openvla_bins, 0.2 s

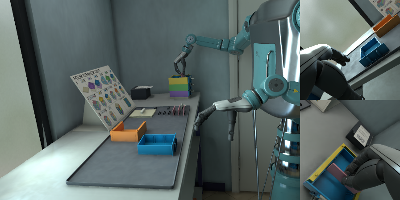R 213 -177 1599, 28 94 18, -91 20 35, 0, tips 15 42 125, 21 55 125, 5 54 125. L 206 102 784, -33 91 23, 94 33 6, 96, tips 15 12 123, 21 -106 124, 4 -106 125. Base. Camera 1184, -9 -97 -23

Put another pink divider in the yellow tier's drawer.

128 131 129 128 128 128 0 128 128 128 128 128 128 128 128 128 128 128 128 128 128 128 255 128 128 128 128 128 128 128 128 128 128 128 128
